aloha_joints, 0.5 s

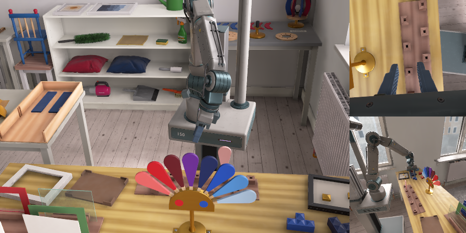R joints 4 8 28 120 -26 60 -62, 436 78 264, 7 -32 -95, -98 -20 -1, 31. Torso joints 534. Base. Camera 1543 387 1025, -81 -28 -51, -31 95 -4
[0.065, 0.148, 0.493, 2.086, -0.458, 1.046, -1.084, 0.28, 0.534, 0.000, 0.000, 0.000]

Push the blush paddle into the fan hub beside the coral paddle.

[-0.190, 0.224, 0.590, 2.206, -0.586, 1.113, -0.616, 0.28, 0.534, 0.000, 0.000, -0.001]
